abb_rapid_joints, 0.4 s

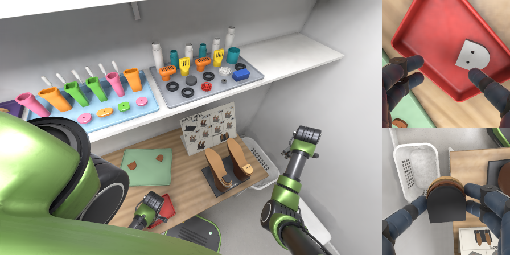R joints 9 20 92 159 77 32, 623 -343 1101, 0 0 -100, -74 67 0, 40, tips 0 -29 145, 12 29 146, -12 29 146. L joints -4 -47 115 -5 -94 5, 118 246 895, 24 11 -97, -97 7 -23, 53, tips 0 36 146, 12 -35 146, -12 -35 146. Torso joints 832. Base. Head 22 54. Camera 100 27 1828, 54 22 -81, 37 -93 0
T_ROB_R: MoveAbsJ [8.7,19.9,91.7,158.7,77.5,31.7], vmax, fine, tool0;
T_ROB_R: g_MoveTo 40.3;
T_ROB_R: Set_thumb [0.0,-28.7,144.6];
T_ROB_R: Set_index [11.5,28.5,146.2];
T_ROB_R: Set_middle [-11.5,28.9,146.1];
T_ROB_L: MoveAbsJ [-4.2,-47.2,114.8,-5.4,-94.4,4.5], vmax, fine, tool0;
T_ROB_L: g_MoveTo 53.0;
T_ROB_L: Set_thumb [0.0,35.6,145.6];
T_ROB_L: Set_index [11.5,-34.6,146.3];
T_ROB_L: Set_middle [-11.5,-34.6,146.4];
Set_torso [832.3];
Set_base [0.0,0.0,0.0];
Set_head [21.8,54.3];

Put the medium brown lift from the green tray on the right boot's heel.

T_ROB_R: g_MoveTo 25.6;
T_ROB_R: Set_thumb [0.0,-14.7,141.6];
T_ROB_R: Set_index [11.5,16.0,143.2];
T_ROB_R: Set_middle [-11.5,16.2,143.2];
T_ROB_L: MoveAbsJ [-0.8,-40.6,113.6,1.0,-99.7,10.7], vmax, fine, tool0;
T_ROB_L: Set_thumb [0.0,35.3,145.6];
T_ROB_L: Set_index [11.5,-35.0,146.6];
T_ROB_L: Set_middle [-11.5,-34.9,146.6];
Set_base [-0.1,-0.3,0.0];
Set_head [21.6,54.3];
